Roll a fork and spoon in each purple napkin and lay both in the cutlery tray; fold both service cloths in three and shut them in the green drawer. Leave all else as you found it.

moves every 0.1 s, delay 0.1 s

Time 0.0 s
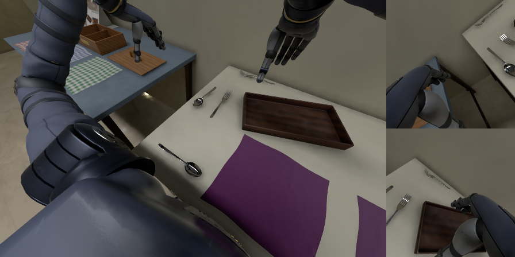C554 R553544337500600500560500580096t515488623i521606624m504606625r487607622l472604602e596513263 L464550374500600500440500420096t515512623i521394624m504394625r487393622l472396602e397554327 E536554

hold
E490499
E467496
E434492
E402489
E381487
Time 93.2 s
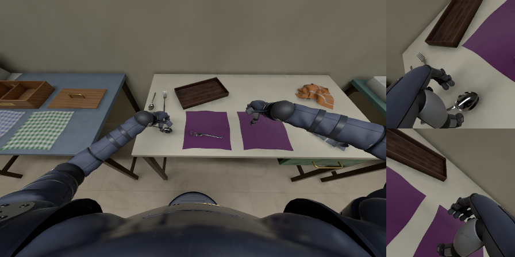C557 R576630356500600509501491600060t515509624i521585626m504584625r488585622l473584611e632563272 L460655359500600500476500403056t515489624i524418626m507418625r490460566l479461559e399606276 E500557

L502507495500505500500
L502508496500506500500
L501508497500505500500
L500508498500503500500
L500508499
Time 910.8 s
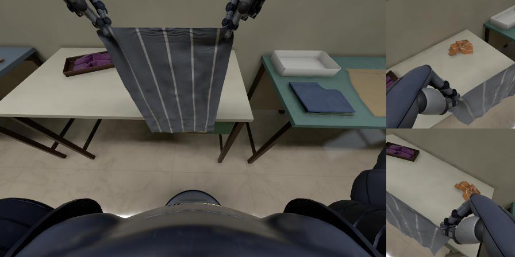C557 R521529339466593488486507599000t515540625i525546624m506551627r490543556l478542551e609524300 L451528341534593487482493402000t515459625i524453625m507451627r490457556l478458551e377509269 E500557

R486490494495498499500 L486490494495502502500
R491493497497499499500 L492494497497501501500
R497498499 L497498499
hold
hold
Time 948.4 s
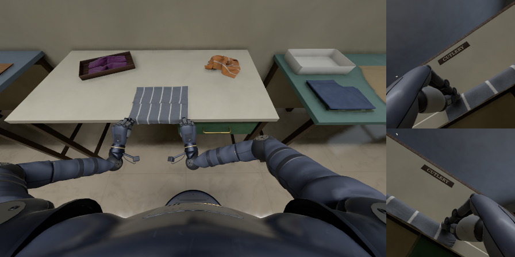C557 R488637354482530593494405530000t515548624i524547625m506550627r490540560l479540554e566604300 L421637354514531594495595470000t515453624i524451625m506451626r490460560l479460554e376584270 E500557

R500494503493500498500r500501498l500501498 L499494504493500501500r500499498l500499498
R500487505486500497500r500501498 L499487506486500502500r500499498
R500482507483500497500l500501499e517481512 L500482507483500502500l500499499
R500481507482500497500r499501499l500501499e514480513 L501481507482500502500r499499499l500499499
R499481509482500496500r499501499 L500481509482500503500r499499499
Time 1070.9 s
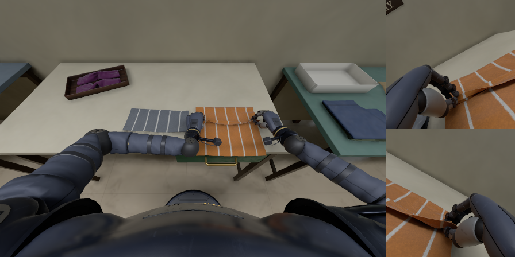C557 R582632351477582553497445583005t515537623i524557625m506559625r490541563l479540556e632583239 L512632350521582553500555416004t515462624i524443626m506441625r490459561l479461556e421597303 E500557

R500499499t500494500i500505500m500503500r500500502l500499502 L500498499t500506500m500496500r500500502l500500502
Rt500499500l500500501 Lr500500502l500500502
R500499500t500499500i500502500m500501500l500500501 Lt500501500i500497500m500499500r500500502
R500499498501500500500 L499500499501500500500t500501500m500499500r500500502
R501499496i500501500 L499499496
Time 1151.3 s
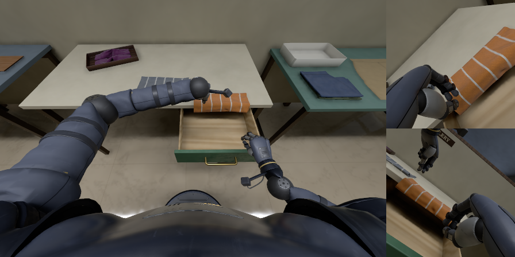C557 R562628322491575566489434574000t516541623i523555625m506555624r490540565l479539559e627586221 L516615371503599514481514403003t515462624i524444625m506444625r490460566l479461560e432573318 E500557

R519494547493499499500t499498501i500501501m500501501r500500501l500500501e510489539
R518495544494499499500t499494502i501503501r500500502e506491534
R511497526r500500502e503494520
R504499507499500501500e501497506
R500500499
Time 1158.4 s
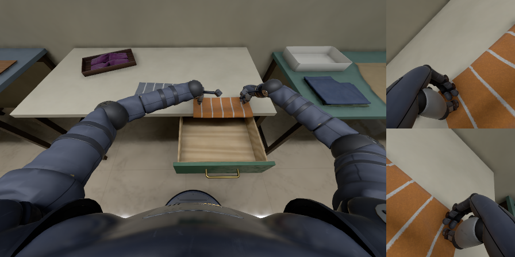C557 R575632386499600508488492599006t515537624i524557625m506558625r490540566l479539560e615582287 L511632386502600508485508401006t515464624i524442625m506442625r490460566l479461560e437578317 E500557

R501487495503500501500t500495501i500505500m500504500 L499487496503500500500t500504500i500496500m500496500
R501491489507500501500t500488501i500512500m500511500 L499491491507500499500t500511500i500488500m500489500
R501494481511500501500t500483500i500517500m500516500 L500494483511500499500t500516500i500483500m500483500e484504495
R502496471513499502500m500513500 L500496472513499498500e482508493
R503496464514499502500 L499496464514499498500
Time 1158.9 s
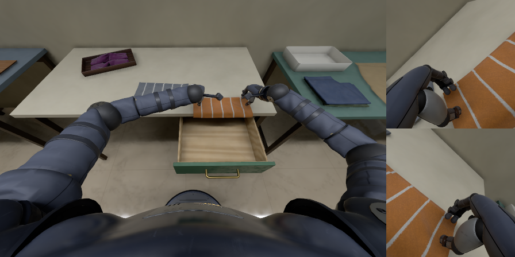C557 R576626380498598521488479597037t515521625i524573625m506573626r490540566l479539560e621581280 L511627380503598521485521403036t515478624i524427625m506427625r490460566l479461560e432578316 E500557

R502497460513500502500t500498500 L499497461514499498500
R502498461513500502500 L499498462513499498500
R501499469513499502500 L499500469513500498500e493513491
R501501477513499502500t500497500i500503500m500503500 L499502477513500499500t500504500i500496500m500497500
R500505486515499503500t500489500i500511500m500511500 L500505486514499499500t500511500i500489500m500490500
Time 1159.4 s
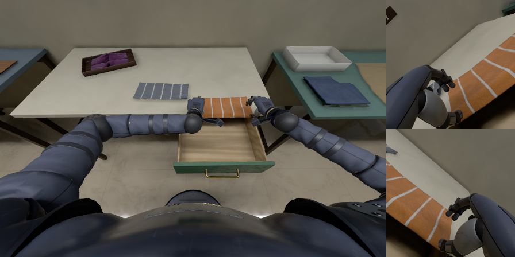C557 R576624362494589546488454588045t515517625i524577625m506577626r490540566l479539560e631580257 L511625363507588546488547412045t515483624i524423625m506423625r490460566l479461560e424586311 E500557

R499510492516499503500m500510500e489528471 L501510492515499498500
R499515494516499503500e478542468 L502516495516499498500i500494500
R499518495517499503500e463555462 L502519495516499498500
R500517496514500502500 L501517496514499498500m500499500
R500513498512500501500 L500512498512500499500
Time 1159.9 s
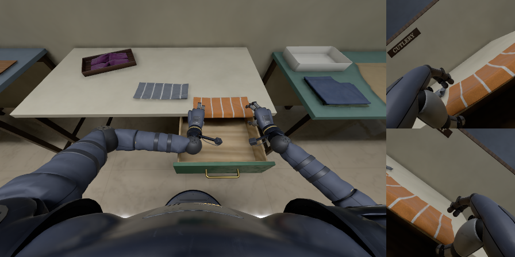C557 R575631358488571570489429570066t515506625i524587625m506587626r490540566l479539560e622599239 L511632359509571570492570429065t515494624i524413625m506413625r490460566l479461560e426596305 E500557

R500512499511500501500t500498500i500503500m500503500 L500511498510500499500t500502500i500498500m500498500
R501515500t500497500 L500510501506500499500t500503500i500497500m500497500
R500513503 L500510504
R500508510 L500509509
R500507514 L501508514500500500500e505498503
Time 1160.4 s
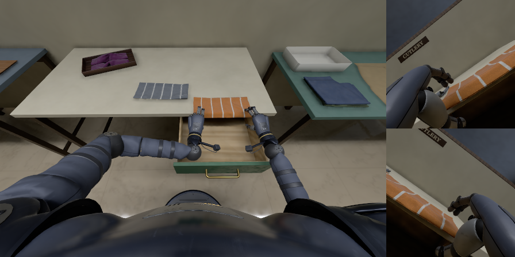C557 R576637359487562577490422561071t515503625i524590625m506590626r490540566l479539560e593620228 L512638360510562578493579439071t515496624i524410625m507410625r490460566l479461560e429600302 E500557

R499506517 L500506518e506496505
R499505519 L499504519e505497504
R499502514 L498502513e503498503
L500501505
hold
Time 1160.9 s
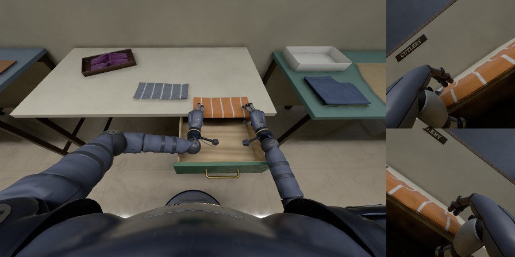C557 R575639367487562577490422561072t515503625i524590625m506590625r490540566l479539560e589623236 L511640368510562578493579439071t515497624i524410625m507410625r490460566l479461560e431599303 E500557

L500499499
R500500500t500501500i500499500m500499500 Lt500499500i500501500m500501500
R500499503t501503500i500498500m500498500l500500499 L499499502
R500498507t500501500i500499500m500499500 L499497504
R500497508 L499495506
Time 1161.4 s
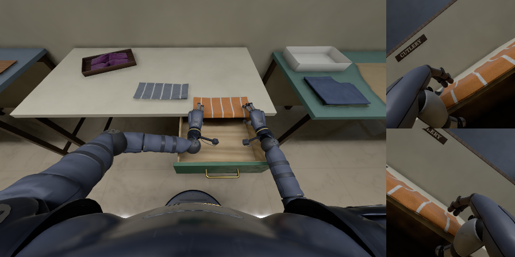C557 R575639368487562578490421561069t515505625i524589625m506589626r490540566l478539560e590623237 L511640369510562578493579439070t515496624i524411625m506411625r490460566l479461560e431599304 E500557

R500497508t500502500i500497500m500498500 L500494506t500497500i500502500m500503500
R500496504t500505500m500497500 L500494503t501494500
R500494500t500501500i500498500m500498500l501500500 L499494499501499500500t500498500m500502500
R499494497t500504500i500497500m500496500 L499493497t500497500i500502500m500502500
R500494496t500506500i499496500m500496499r500500499 L500494496t500488500i499507500m500506500r500500498l500500498
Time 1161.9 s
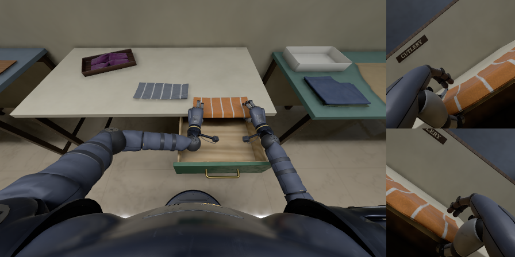C557 R575637370487562578490421561064t515507625i524586625m506586626r490540566l479539559e594621240 L511636370509561579493579439064t515492624i524412625m506413625r490460566l479461560e431598304 E500557

R500494496t500501500i500498500m500498500r500501500 L500494496t500495500i500505500m500505500r500500501l501500500
R500493496t500504500i500495500m500495500 L500494496t500496500i500505500m500505500r500500501l500500501
R500493497t500504500i500495500 L499493497499500500500t500499500i500505500m500505500l500500501
R501492499499500500500t500504500i500495500m500495500 L500493498498501501500t500496500i500502500m500502500
R500492500497500499500t500504500i500495500m500495500 L500494500497501501500t501487499i500505500m500505499r500500498l500499498
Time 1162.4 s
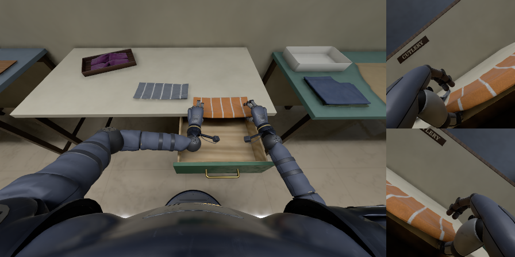C557 R575633369487562577490422561050t515514625i524579625m506580625r490541566l479539559e600618239 L511633368509562578493578438048t515485624i523421625m506421625r490460566l479461560e429597305 E500557

R500493501496500499500t500504500i500495500m500495500r500499500e538471514 L500494500496500500500t500496500i500505500m500505500r499500500l501500500
R499495502495500500500t500504500i500495500m500495500e535469517 L500495502495499500500t500497500i500505500r500500501
R499496502494500499500t500504500i500495500m500495500 L500495503494500501500t499498501i500505500m500504501r500500501l500500501
R500497502493500498500t500504500i500495500m500495500 L499497503493500501500i500505500m500505500
R501499502493500499500t500505500i500495500m500495500 L499499502493500501500t500496500i500505500m500505500e498493505
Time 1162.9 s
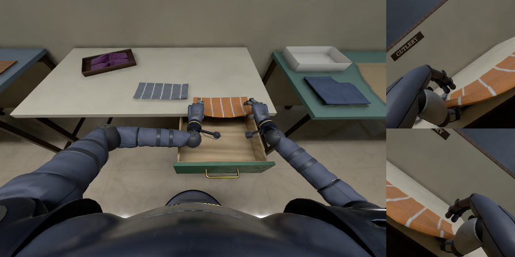C557 R575631369489569571489428568037t515519625i524572625m506572625r490540566l479539559e617603247 L511630369508569572492572431034t515477625i523428625m506428625r490460566l479461560e427595306 E500557

R501501501494500499500t500505500 L500500500495500500500t500495498m500503499
Rt500503500i500499500m500499500 L500500500497500500500t500499500m500502500
R500500499499500500500t500508498i500496499m500496499r500501499l500500499 Lt500495499i500503499m500502499r500500499
R500500499499500500500t500502500i500499500m500499500r500501500l500500501 L500500500t501489498i500506499m500505499r500500497l501500497
Rl500500501 Lt500501500i501500500m500500501r500499500l501500500
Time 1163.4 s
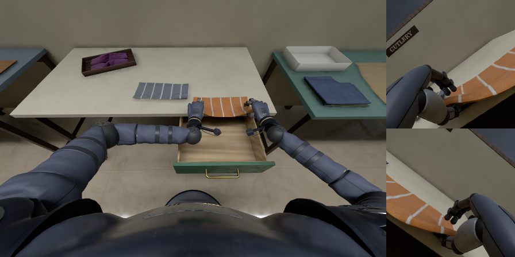C557 R576631369489574566489433573024t515527624i524566625m506566625r490540566l479539559e623595252 L511630369508574567491567427022t515471624i523433625m506433625r490460566l478461560e427592308 E500557

Li500498501m500499501r500500501
Ri500501500m500501500
hold
R499499500
Rr500499500
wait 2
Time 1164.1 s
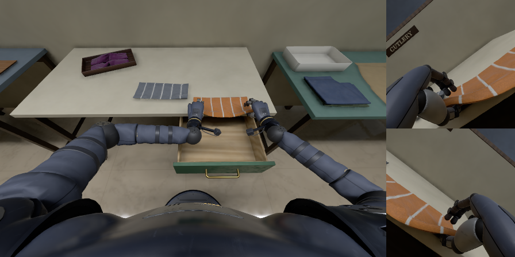C557 R576631369490575566488433574026t515526625i524567625m506567625r490540566l479539560e624595252 L511630369508574567491567427025t515473624i524433626m506433625r490460566l479461560e427592308 E500557

R499500500498500500500t500503499 L500501499497500501500t500499500i500502500m500501500
R499501500495500499500t500509498i500497499m500497499r500500499l500500499 L500502499494500501500t501492499i500505499m500504499r500500499l500500499
R500502500493500499500t500504500i500497500m500497500r500501500 L500501500493500501500t500499500i500502500m500501500r499500500l500501500
R500502499493500499500t500503500i500496500m500496500 L500501500494500500500t501491498i499505499m500505499r500500498l500500499
R500501498496500499500t500501501m500496501 L500501498496500500500t500500501i500503500m500502500r500500501l500500501
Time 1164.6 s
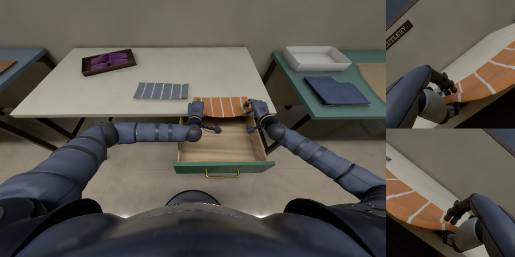C557 R576631369490580560488439579018t515531624i524565625m506565625r490540566l479539559e626590255 L511631369507579560491561421019t515469624i523436625m506435625r490460566l479461559e427592308 E500557

R501501497t500503500i500496500m500496500l500500501 L499501497t500499501i500505500m500504500r500500501
R501502497t500503500i500496500m500495500 L499501498t499500501m500504500
Rt500504500i500496500m500495500 L500502498t500496500i500504500m500504500
R500501499t500504500i500496500r500499500 L500502498t500495500m500504500
Rt500506498i499497499m500497498r500500499l500500499 Lt501490497i499505498m500504498r500500499l500500499
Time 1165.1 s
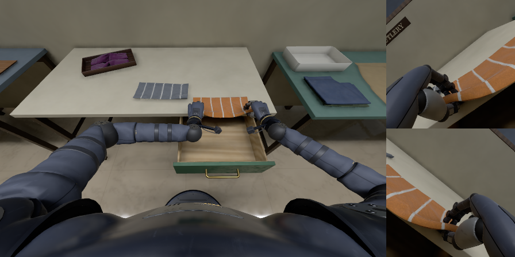C557 R576632368491581558487441580008t515535624i524559625m506558625r490541566l478539560e627588256 L511632367507581559491559420009t515466624i523442625m506441625r490460566l479461560e426592308 E500557

R500500499t501517494i498492497m499492496r500500497l501500497 Lt502479492i498511496m499509496r500500497l501500497
R500500499t503525489i498488495m499488494 Lt503473487i498514494m499512494
Rt503525488i498487495m499487494r500500497l501500497 Lr500500497l501500497
Rr500500497 Lm499511495r500500497l501500497
Rt503525488l500500498 Lt503474488i497513495r500500497
